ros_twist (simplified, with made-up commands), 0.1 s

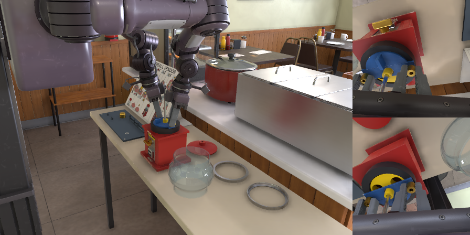R 429 25 177, -23 8 -97, -31 -95 0, 15. L 425 121 177, 23 -8 -97, 31 95 0, 14. Base. Camera -65 -845 618, 47 79 -39, 86 -50 1

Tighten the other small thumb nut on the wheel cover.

right_twist: {linear: {x: -0.003, y: -0.004, z: 0.000}, angular: {x: -0.05, y: 0.07, z: -2.01}}
right_gripper: {position: 0.000}
left_twist: {linear: {x: 0.000, y: 0.004, z: 0.000}, angular: {x: 0.00, y: 0.00, z: -2.01}}
left_gripper: {position: 0.000}
cmd_vel: {linear: {x: 0.000, y: 0.000}, angular: {z: 0.00}}
